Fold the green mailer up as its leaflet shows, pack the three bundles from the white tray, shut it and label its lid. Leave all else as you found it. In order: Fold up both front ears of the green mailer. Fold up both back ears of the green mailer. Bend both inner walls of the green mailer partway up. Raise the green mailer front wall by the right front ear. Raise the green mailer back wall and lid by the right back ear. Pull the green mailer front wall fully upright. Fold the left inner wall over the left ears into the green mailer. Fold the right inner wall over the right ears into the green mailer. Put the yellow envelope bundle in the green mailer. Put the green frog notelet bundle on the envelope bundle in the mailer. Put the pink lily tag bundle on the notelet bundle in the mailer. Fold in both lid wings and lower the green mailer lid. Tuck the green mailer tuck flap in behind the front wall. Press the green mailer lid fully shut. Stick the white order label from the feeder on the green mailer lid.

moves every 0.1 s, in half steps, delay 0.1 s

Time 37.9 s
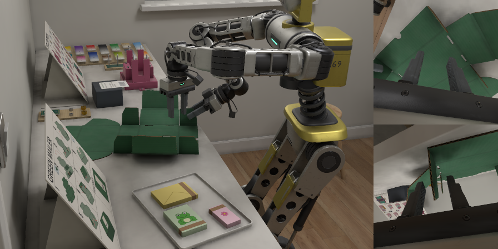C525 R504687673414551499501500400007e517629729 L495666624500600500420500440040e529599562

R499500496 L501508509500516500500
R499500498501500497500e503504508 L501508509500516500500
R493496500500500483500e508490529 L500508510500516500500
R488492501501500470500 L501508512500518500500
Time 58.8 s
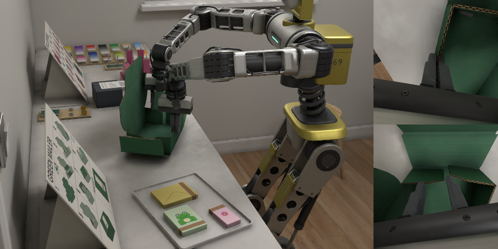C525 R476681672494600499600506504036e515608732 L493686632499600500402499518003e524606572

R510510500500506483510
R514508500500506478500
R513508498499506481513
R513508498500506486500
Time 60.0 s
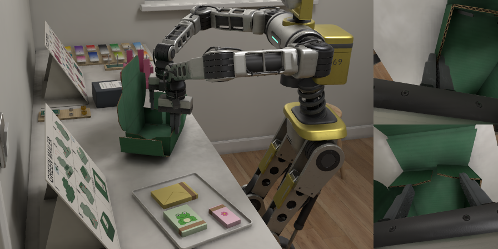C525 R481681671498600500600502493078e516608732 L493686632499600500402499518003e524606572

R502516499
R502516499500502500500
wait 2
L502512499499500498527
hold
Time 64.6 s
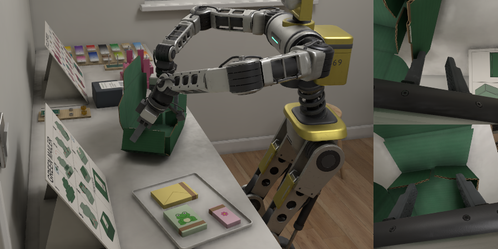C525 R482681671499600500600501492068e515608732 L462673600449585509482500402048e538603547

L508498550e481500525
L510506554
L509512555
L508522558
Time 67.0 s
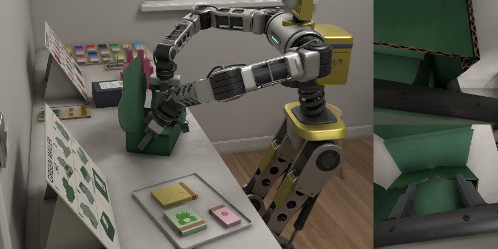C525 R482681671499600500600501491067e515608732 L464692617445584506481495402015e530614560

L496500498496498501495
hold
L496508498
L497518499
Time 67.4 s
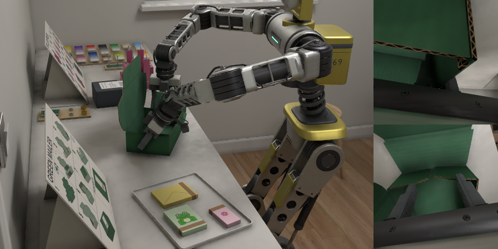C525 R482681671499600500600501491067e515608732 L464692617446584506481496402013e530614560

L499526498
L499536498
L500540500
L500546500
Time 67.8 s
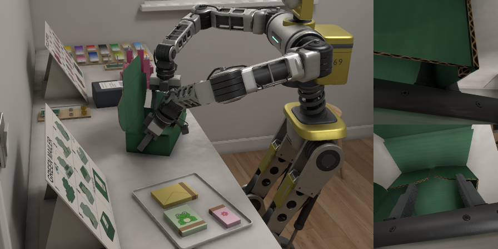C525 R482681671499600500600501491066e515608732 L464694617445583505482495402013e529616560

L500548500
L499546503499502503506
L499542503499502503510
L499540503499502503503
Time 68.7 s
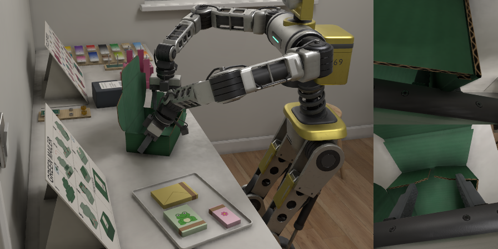C525 R482681671498600500600502491066e515608732 L464695617448585505482494402017e529616561

R498500501498514504500 L497518502502500506500
R497484499494530509500 L497502502505500507500
R496472498491536511500 L497498502e501500497
R496466501491536511460
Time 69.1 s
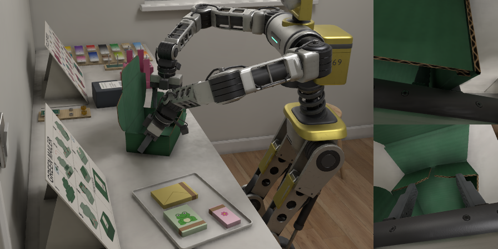C525 R482679671494600497597505477067e516607734 L464695617448585506481496402017e529616560

R497468507492534510460
R498472511492534510464
R499478516492536510500
R499482520492536510500
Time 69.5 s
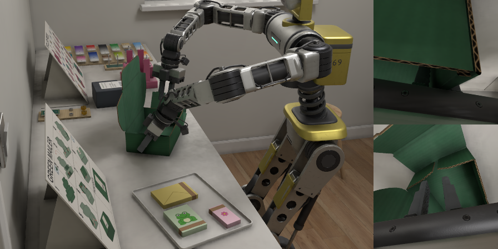C525 R482672673485599494587510451020e519604740 L464694617446584506482495402017e529615560

R501484526491534508500
R502486530490534510500e524490535
R501490536491534511500
R502494538492536510500
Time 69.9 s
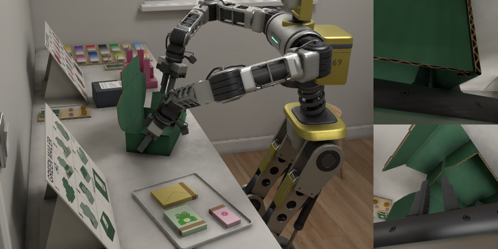C525 R482668679475597492570512429020e523603747 L464694617446584506482495402017e529615560

R502498538492536510500
R499498534492534510500
R498500533492534510500
R498502533492536510500
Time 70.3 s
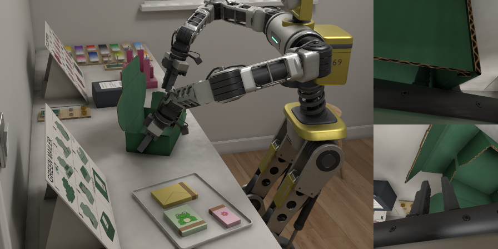C525 R482667688465593495544512411020e530604755 L464694617446584506482495402017e529615560

R498502533491536508500
R498502536491534508500
R499504537492534510500
R499504537492536510500
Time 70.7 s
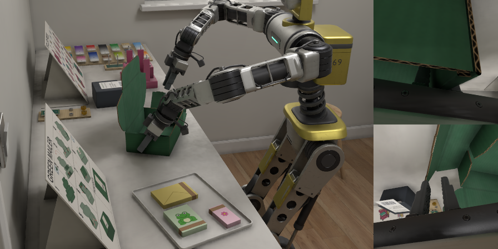C525 R482667694458591499522509403020e534605759 L464694617446584506482495402017e529615560

R498504536492536510500
R499504537492534510500
R499504537492534510500e519500516
R498502536492532510500
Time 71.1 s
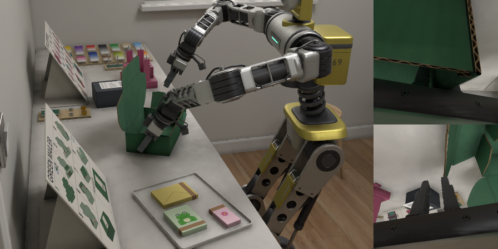C525 R482668704451587506491502400020e540607764 L464694617446584506482495402017e529615560

R499502520495520506500
R500502507
hold
hold
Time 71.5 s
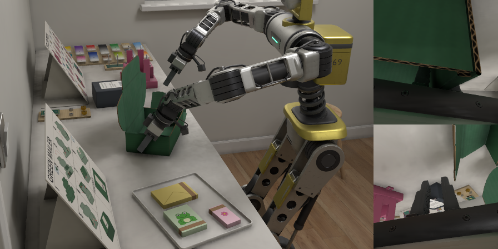C525 R481668707449586509482499402020e541607765 L464694617446584506482495402017e529615560

R498536497502500499500 L500506500500500500483
R494566492
R492544471 L497508502503500501500
R489504449 L494510502504500502500
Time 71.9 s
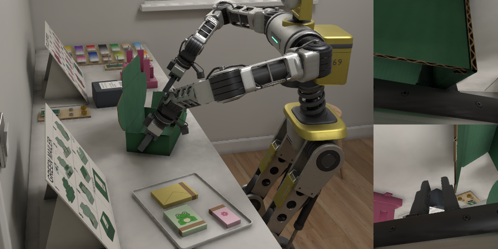C525 R481677704450586509482500402020e537611762 L464694617447584508481497402010e529615560

R487486439e452492458
R487486439500500500516e453494452
R489484445e462498458
R489484449500500500530e467494462
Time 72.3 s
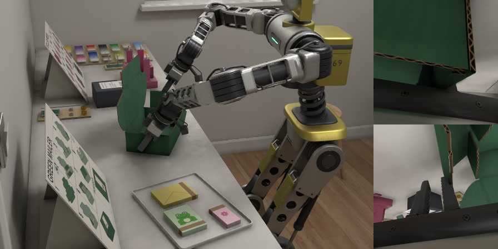C525 R478674692449586510482500402020e530610754 L464694618446584509481499402009e530616560

R490490451
R490498451502500499532
R488506447
R489512445
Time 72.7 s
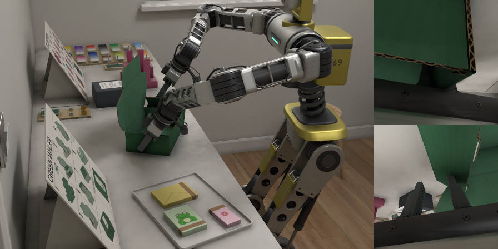C525 R476672680449586511481501402052e521610742 L464694618446584509481499402009e530616560

R488520443
R488528447
R491534465
R494536485e494514480
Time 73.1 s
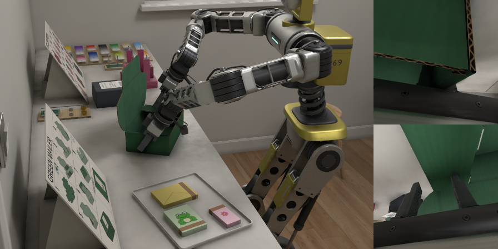C525 R474676670449586511481501402052e516613734 L464694618446584509481499402009e530616560

R498540497e499512496
R498540501497498499492
R499540506
R500536510500500500487
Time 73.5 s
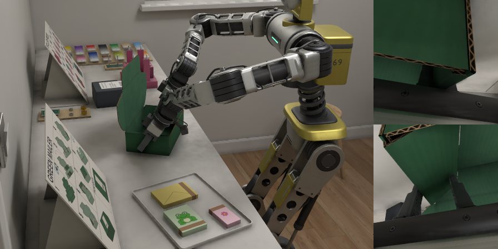C525 R474685669449586509482500402044e516618732 L464694618446584509481499402009e530616560

R501532512
R502530511502500499487
R497528514508500502500
R496528515514498503500
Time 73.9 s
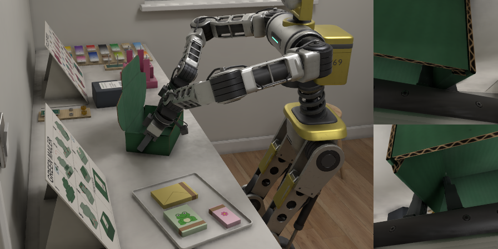C525 R474690671448584512482502402024e517620732 L464694617446584509481498402009e530616560

hold
R497512509504500499477
hold
R496504505503502498491
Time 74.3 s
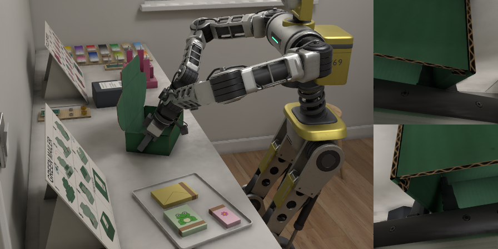C525 R474692673447584513482505402017e516621731 L464694617446584509481499402009e530616560

hold
R497504502
R497514502504500499494
R498524501
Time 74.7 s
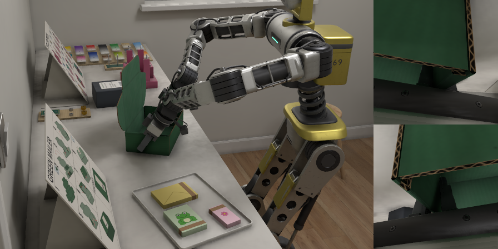C525 R474692673447584513482504402014e517621732 L464694617446584509481499402009e530616560

R498534501e496510483
R498540501
R500542500
R497548499
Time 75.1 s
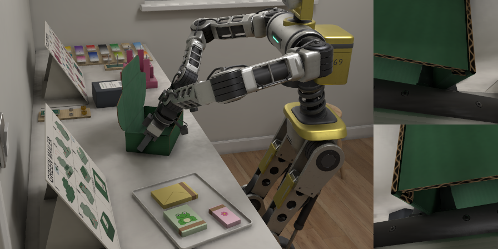C525 R474694673448584514481505402014e517622731 L464694617446584509481498402009e529616560

R497546499
R496542501505498504510
R496540501505500504503
hold
hold
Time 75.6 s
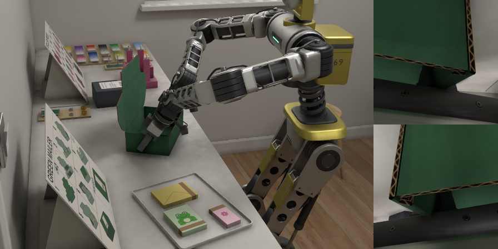C525 R474695673449585513481504402014e517622731 L464694617446584509481498402009e529616560

hold
R496540501
hold
hold
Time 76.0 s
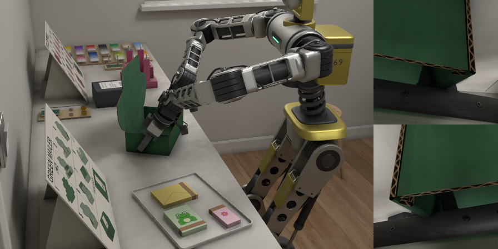C525 R474695673450586512483504402017e517622731 L464694617446584509481498402009e529616560

R494518502 L497504499497500499510
R494502502503502508500 L497500499496500501508
R494500502 L497498499
R494502502
hold
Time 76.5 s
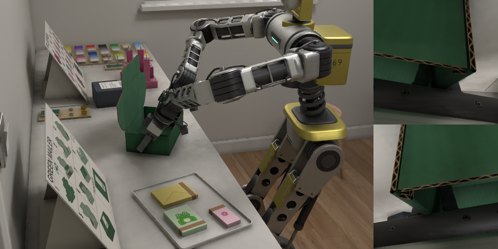C525 R474694673449585512483503402017e517622732 L464694617446584508481497402017e529615560

hold
R497498502505500504503
R497492502507500503500
R497490502
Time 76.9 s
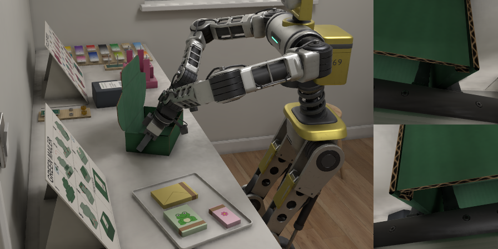C525 R474694673448584514483505402021e517622731 L463694617446584507481496402017e529615560

R498492501
R500496500501502502497
R500498500500502500496
R499500498500500500500
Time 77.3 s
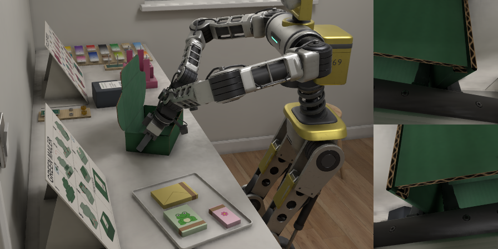C525 R474692673447584515482507402018e516621731 L463694617446584507481496402017e529615560

R498500501500500500491
R500502500500500500491
R501502502502500499495
R500502500503500501495
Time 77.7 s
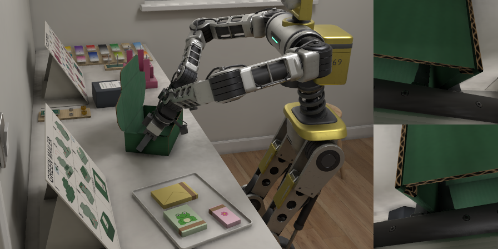C525 R473692673447584514482505402010e517621731 L463694617446584507481496402017e529615560

hold
R500504500504500499510
hold
R500512500503500501490
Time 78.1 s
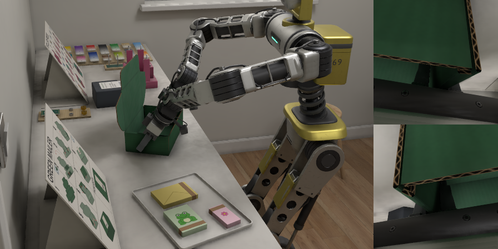C525 R474692673447584514482505402020e517621731 L463694617446584507481497402017e529615560

R500522500e497502492
R500526500e498508489
R501534502
R501540502
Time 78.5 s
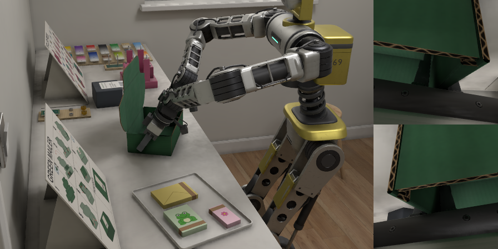C525 R473694673447584514482505402014e516622731 L463694617446584507481496402018e529615560

R499544503503502501495
R499544503503500501500
R499540503504500502504
hold
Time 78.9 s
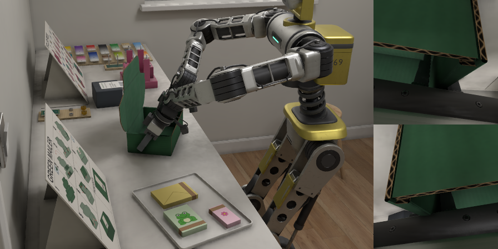C525 R474695673449585513482505402013e517622730 L464694617446584507481496402018e529615560

hold
hold
hold
hold
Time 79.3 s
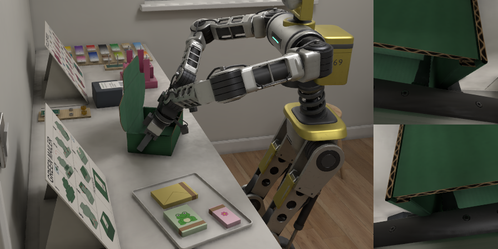C525 R474695673450586513483505402017e517622731 L464694617446584507481497402017e529615560

R496518505503502508500
R497500502
R495498503
R497500502
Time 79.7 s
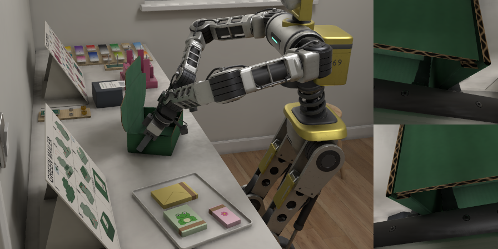C525 R474695673450586513482505402017e517622731 L463694617446584507481497402017e529615560

hold
R498504501501500504500
hold
hold
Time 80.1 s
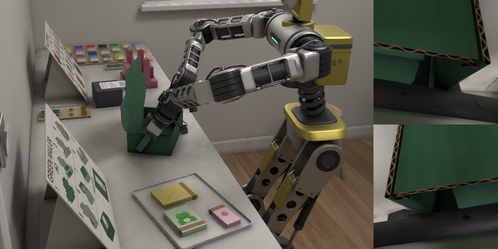C525 R473694673448584514482505402017e517622731 L463694617446584507481497402017e529615560

R500502500500500500483 L500502500500500500483
R500500500
L500502500
R498500501501500502500 L505502504498498501500
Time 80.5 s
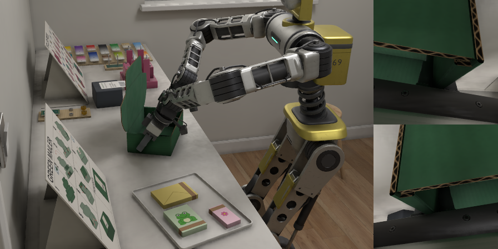C525 R474694673448584512483504402010e517622732 L463694617446584508482497402010e529615560

R493500500504492502500 L519502499498490501500
R488500496506480501500 L536504492497480499500
R487500495506476501500e498488501 L545502491497474499500
R488500494506478501500e497486499 L544502494497476499500
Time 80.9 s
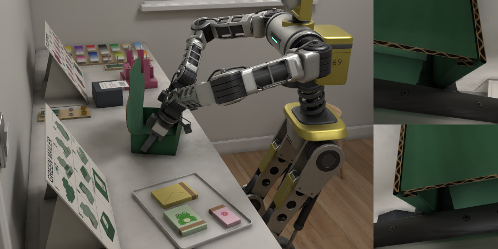C525 R472694672446584504497502400010e518621735 L469694615445584500496497400009e530617558

R491500497506486501500 L529502497497486499500
hold
hold
R497500499
R497500499507504503525 L504502502497502499525
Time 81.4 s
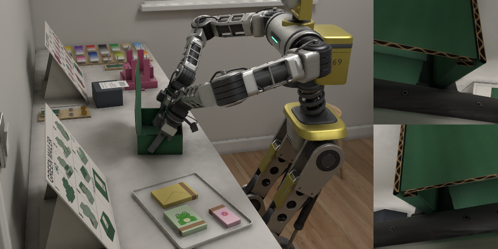C525 R471694671446584500504502400009e518619735 L472694614445584496503498400009e531617558

hold
hold
hold
R504494502 L503494501498500501500
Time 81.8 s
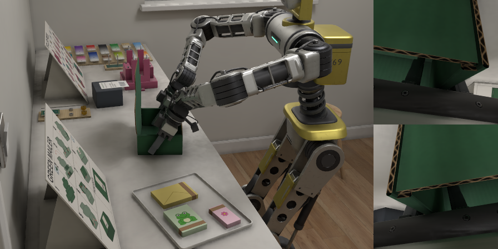C525 R471694671446584503503505400034e517620734 L473694615446584496502497400034e531617558

R524462500500500500500 L524462500
R543428499500498500500 L546426500500498500500e509454474
R539426500502486499500 L549410493502492492500
R523444499505472497500 L539414478505486482540
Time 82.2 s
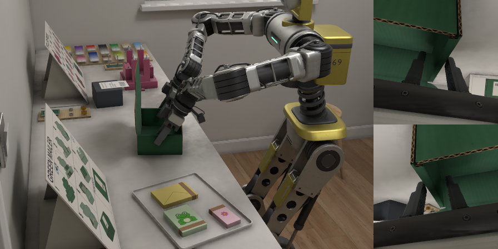C525 R478682671446584500507505400034e519614739 L480681614447585495505497400034e532609554

R512448499505466494500e512454528 L528438449507482478540
R510446500505466494510 L523466424509480477540
R507450503505466494500 L519480407507480478525
R501458504505466494500 L519484400507480478500e557482441
